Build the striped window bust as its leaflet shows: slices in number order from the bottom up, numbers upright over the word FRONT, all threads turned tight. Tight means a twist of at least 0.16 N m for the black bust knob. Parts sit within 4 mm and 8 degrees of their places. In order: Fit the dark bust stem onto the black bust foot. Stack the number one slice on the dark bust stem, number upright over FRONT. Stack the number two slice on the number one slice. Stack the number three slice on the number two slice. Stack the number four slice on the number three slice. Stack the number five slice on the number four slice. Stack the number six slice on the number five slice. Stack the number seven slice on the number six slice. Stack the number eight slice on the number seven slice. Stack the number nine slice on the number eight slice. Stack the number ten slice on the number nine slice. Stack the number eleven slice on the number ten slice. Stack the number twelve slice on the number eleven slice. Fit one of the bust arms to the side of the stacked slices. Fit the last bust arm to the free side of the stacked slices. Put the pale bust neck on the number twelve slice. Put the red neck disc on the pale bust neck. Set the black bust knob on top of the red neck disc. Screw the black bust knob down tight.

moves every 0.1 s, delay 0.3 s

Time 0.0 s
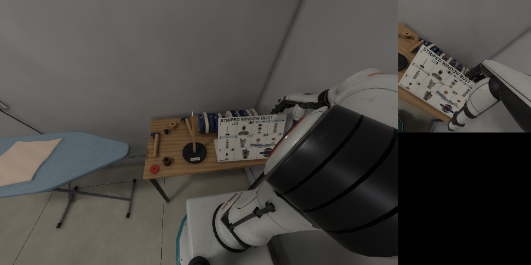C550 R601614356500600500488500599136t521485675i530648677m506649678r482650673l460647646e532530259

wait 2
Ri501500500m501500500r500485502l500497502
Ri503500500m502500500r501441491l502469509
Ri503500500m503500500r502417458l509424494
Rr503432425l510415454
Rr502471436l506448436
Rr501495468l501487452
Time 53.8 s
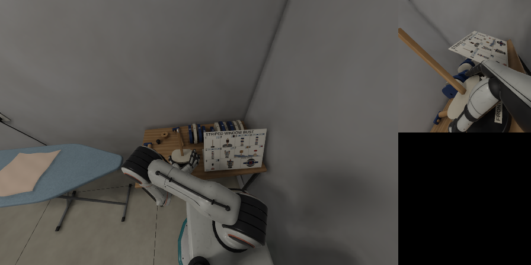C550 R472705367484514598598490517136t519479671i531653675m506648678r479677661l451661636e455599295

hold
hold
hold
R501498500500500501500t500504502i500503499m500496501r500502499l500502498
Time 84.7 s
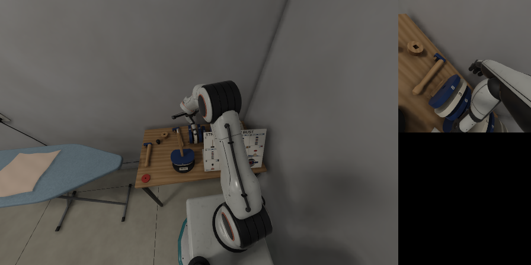C550 R490688421524597489478517596136t521457658i530675658m506675659r482676654l458672626e514556320

R503532499500501501500
R502539500500500502500
R502540499
R502535499
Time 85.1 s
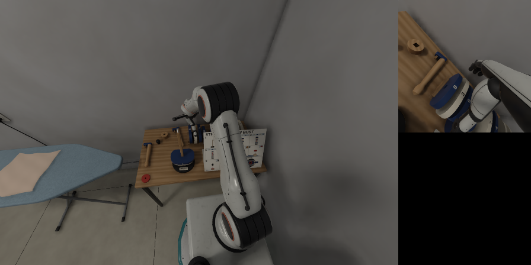C550 R490694421523597488478517596136t521457658i530675658m506675659r482676654l458672626e513558322

R501524499
R501514500
R501505500
hold
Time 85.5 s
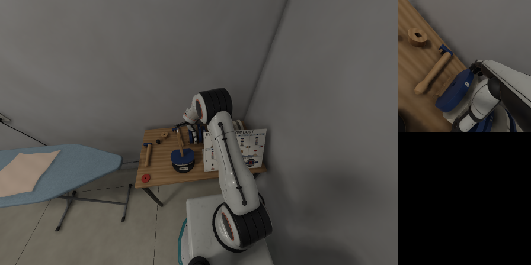C550 R490711420522597487478517596136t521457658i530675658m506675659r482676654l458671626e512567328

Rt500501501
hold
hold
Rt501501500
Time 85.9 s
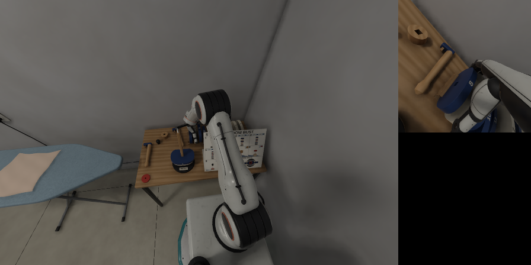C550 R490714421521597488478517596136t521456657i530675658m506675659r482676654l458671626e511569330

R500499501i500494505m500495505r500494505l502495505
R500499504t500501500i500488510m500489510r500488510l502490509
R500499506i500487510m500488510r500487510l501490510
R500499507i500488509m500487509r500488509l500490508
R500499507t500506504i500500498m500501497r500498502l500497503
R500499506t500507505m500504495
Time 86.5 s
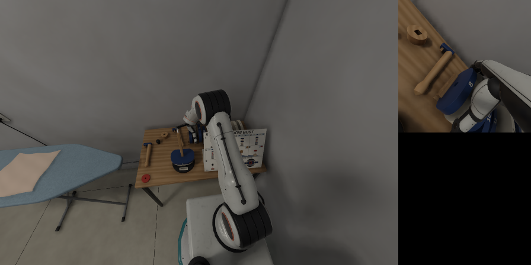C550 R490713422521597488478517596136t522456657i530669663m506670664r482670659l460666631e511570330

R501500504
R501500502t500503502m500501499
Ri500501501m500499501
R501500500i500500501
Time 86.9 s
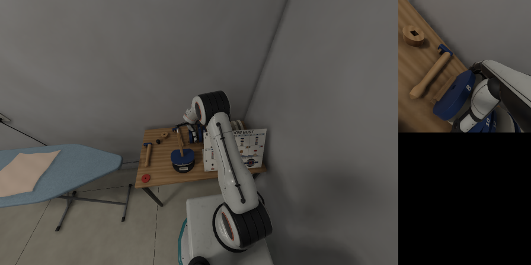C550 R490713425521597488478517596136t522458659i530662667m506666666r482662665l460659637e511571332

Rt500502502
hold
Rt500502502m500499500r500499500
Rt499502501l500499500
Rm500499501
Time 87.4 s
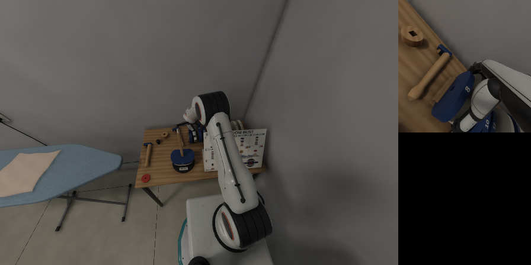C550 R490713425521597488478517596136t522461661i530664666m506667666r482663665l460659637e511572332

Rt500502501i500498501m500499501r500499501l500499500
Rt501504502i500497502m500497502r500498501l500499501
Rt500505503i500496503m500496502r500498502l500498502
Rt500506503i500496503m500496503r500497502l500497502
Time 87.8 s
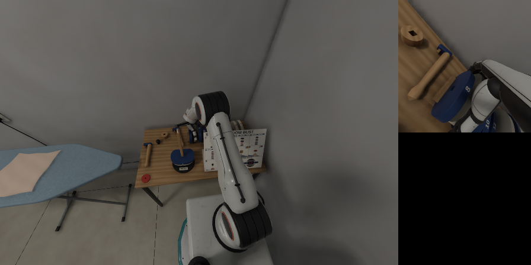C550 R490714425521597488478517596136t521464663i530664666m506666666r482662665l460658638e511572332

Rt500507503i500494503m500495503r500496503l500496503
Rt500508502i500494503m500494503r500496502l500497503
Rt500508502i500494503m500494503r500496502l500497503
Rt500508503i500495503m500492504r500497502l500497502
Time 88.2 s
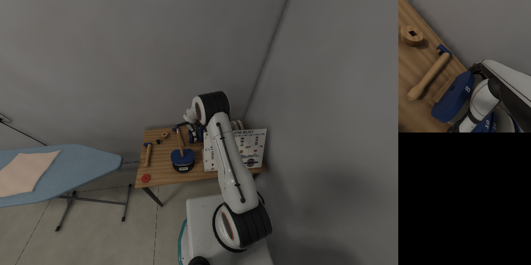C550 R490713425521597488478516596136t521470666i530659670m506663669r482659667l460655640e511572332

Rt499508503i500495502m500490504r500497501l500497502
Rt499510503i500495502m500488504r501497501l500498501
Rt498511504i500496502r501496501
Rm500486504
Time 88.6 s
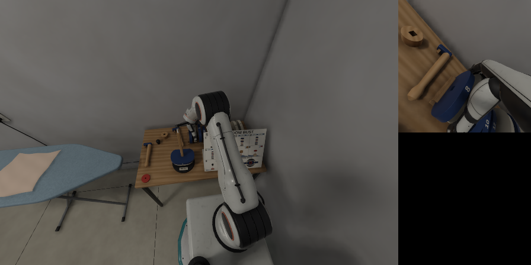C550 R490713425521597489478516596136t522475668i530652674m506663671r482656670l460649644e511572332

Rt497511503i500498501
Rt498512502i500498500m500487503r502497501
Ri500498500
Rt497507501i500495502m500488503r500504499l498504498
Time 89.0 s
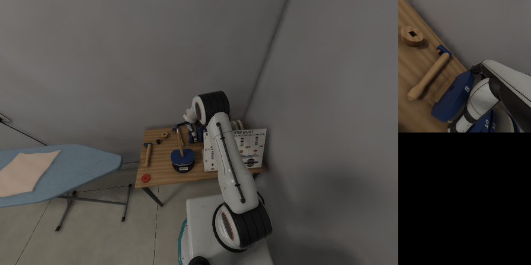C550 R490713425521597488478516596136t522476670i530647676m506664671r481655670l461645647e511571332

Ri502512496m500487504r498514495l496504498
Ri503514496r497514494l494504498
Ri503514495r497513494l495504498
Rt498507501i501509496r498513493l497504497
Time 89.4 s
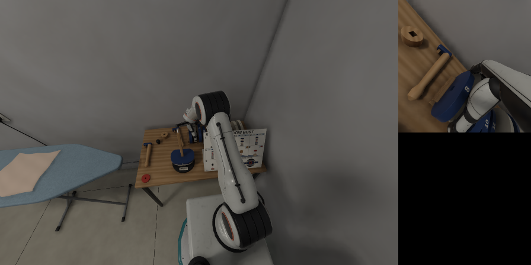C550 R490713425521597488478517596136t522478670i530644677m506665671r481658669l460647646e511571332

Ri500506497l499504497
Ri499503499r500506496l499504497
Rr501502499l499504497
Rt499508502i499500500l499504497
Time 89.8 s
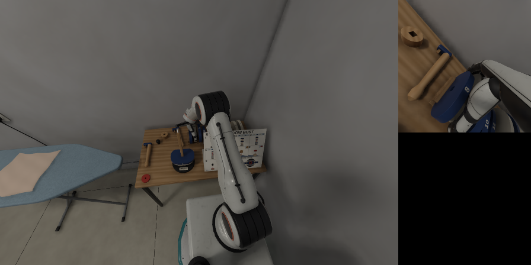C550 R490713426521597489478516596136t521478670i533662670m505666671r478678660l455650644e511571332

hold
R501501498
hold
hold
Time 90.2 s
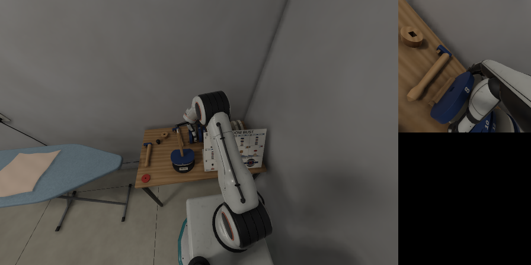C550 R490713426521597489478516596136t521475668i532664670m505664672r478682658l455650644e511571332

R501497498
R501492498
R501487499
R501485500
R501489499
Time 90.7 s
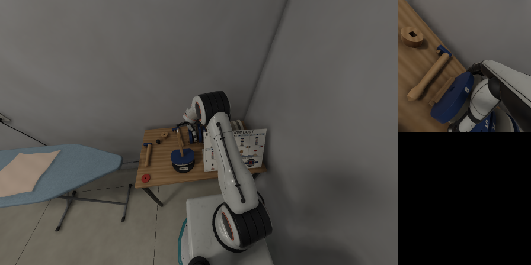C550 R490713425521597489478516596136t521475668i531664669m505664672r478682658l455650644e511571331

R500495499
hold
hold
R501498499
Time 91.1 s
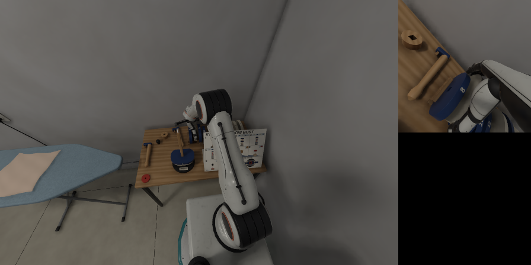C550 R490708425521597488478516596136t521475668i531664669m506664672r478682658l455650644e512569330

hold
R501497499
R501492500
R501484500
R500470499
R500459498500500499500
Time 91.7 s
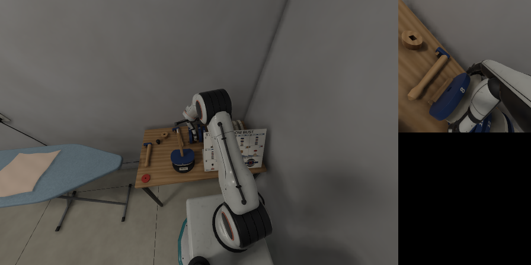C550 R490708425521597488478517596136t521475668i531664669m506664672r478682658l455650644e512568330

R499453496499496496500
R497453492497492492500
R495453489496487488500
R494454486495484484500
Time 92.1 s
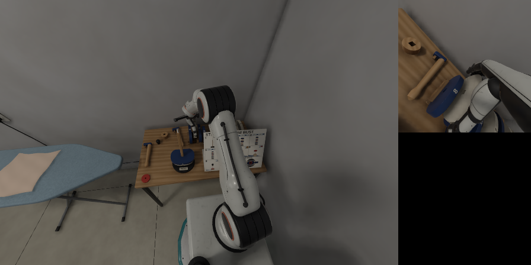C550 R490696425522597489478516596136t521475668i531664669m506664672r478682658l455650644e513562325

R496457484494482483500
R499460484493481483500
R504463485493481482500
R507466485493482482500
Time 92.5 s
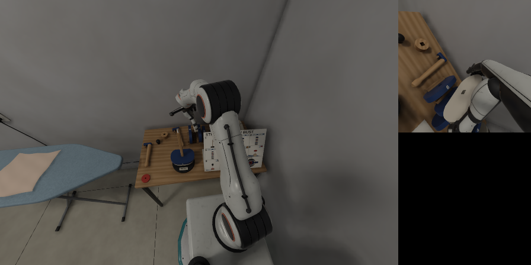C550 R489676421539591490464525590136t521475668i531664669m506664672r478682658l455650644e512554317

R509468486493481483500
R511470487492481483500
R514472488492482482500
R515473488493482482500
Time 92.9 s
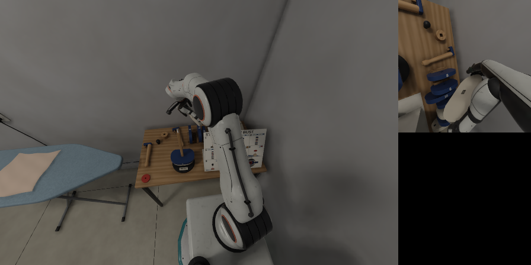C550 R491660415563578497449544574136t521475668i531664669m506664672r478682658l455650644e511550310

R516474488492483482500
R516475489492483482500
R516477490492483482500
R516477489492483482500
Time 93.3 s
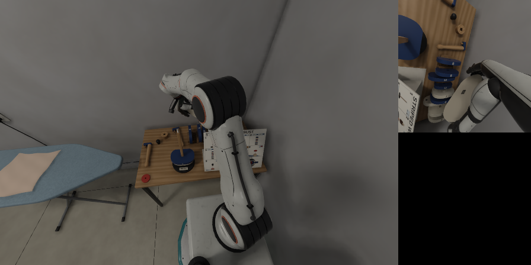C550 R497647411579560510444564553136t521475668i531664669m506664672r478682658l455650644e511546305

R515477489492483482500
R515477489491483481500
R513478489491483481500
R512478489491484481500
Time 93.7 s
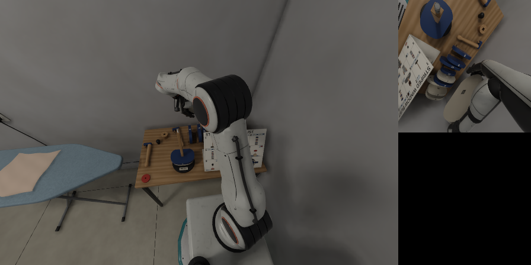C550 R504636408587541527452582530136t521475668i531664669m506664672r478682658l455650644e512543301

R511479488492484481500
R510479488492484481500
R508480487491485481500
R506480487491485481500
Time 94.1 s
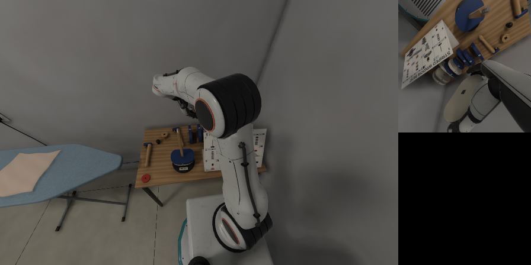C550 R509625405586522546471595507136t521475668i531664669m506664672r478682658l455650644e513540295

R504481487492486481500
R503482486492486480500
R500484485492485480500
R498485484492486480500
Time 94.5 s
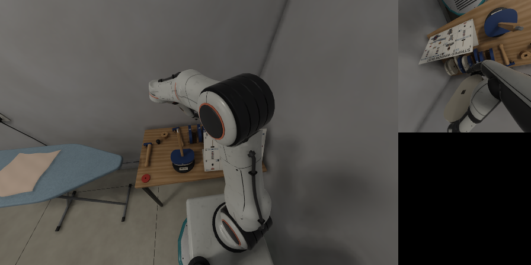C550 R512616401576507565499600490136t521475668i531664669m506664672r478682658l455650644e515537288

R497486484492486480500
R495488484492486480500
R493490483493487480500
R490492483493487480500
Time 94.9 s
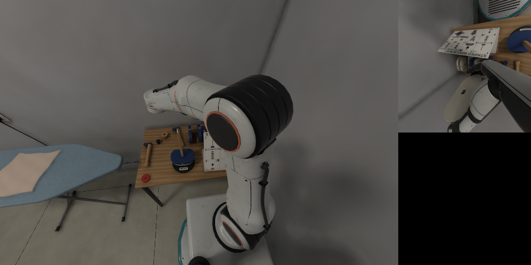C550 R511609396559497580531593481136t520476668i531664669m505664672r478682658l455650644e517535282

R488494483493487480500
R487496482493487480500
R485500482493487480500
R483503482494487480500
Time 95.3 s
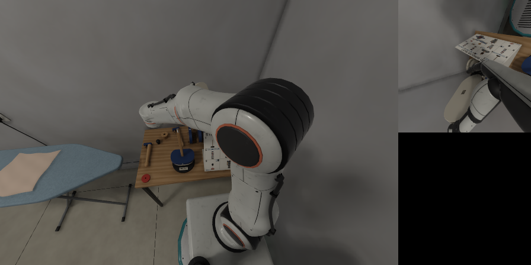C550 R506604389538493592561577480136t520476668i531664669m505664672r478682658l455650644e520533275

R481506482494487480500
R479509481494487479500
R477514481494487479500
R475519481494487480500
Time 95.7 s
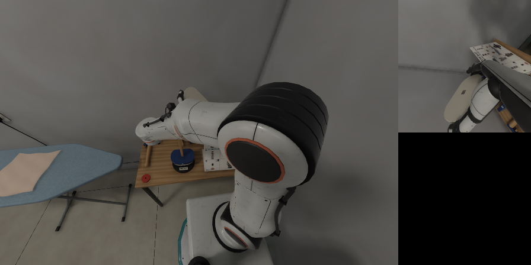C550 R498604382516496599585552488136t520475668i531664669m505664672r478682658l455650644e521532271

R473524480494488480500
R472527480493488479500
R475525483494489482500
R479522486495490485500
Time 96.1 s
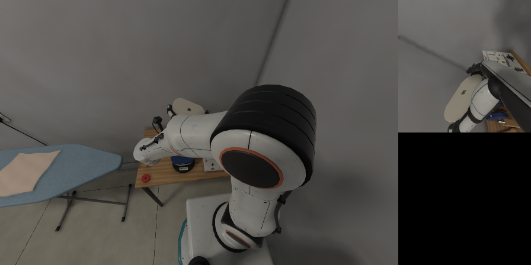C550 R486611374496505600597522503136t520475668i531664669m505664672r478682658l455650644e518532271

R487515490496493490500
R493508494498496494500
R498503497499498497500
R499501499
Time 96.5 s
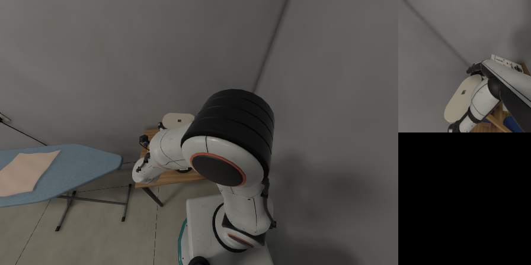C550 R474622366483518597598495518136t520475668i531664669m505664672r478682658l455650644e509535272

R500500500499499500500
hold
hold
hold
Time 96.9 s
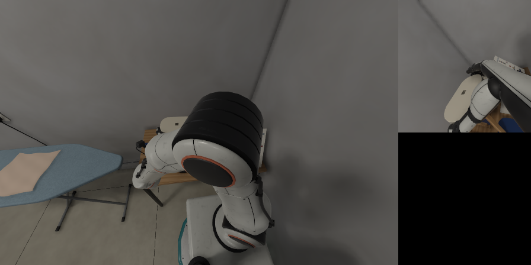C550 R471625364481521596597489522136t520475668i531664669m505664672r478682658l455650644e507536272

hold
R502499500
hold
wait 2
Ri501501500l500505497
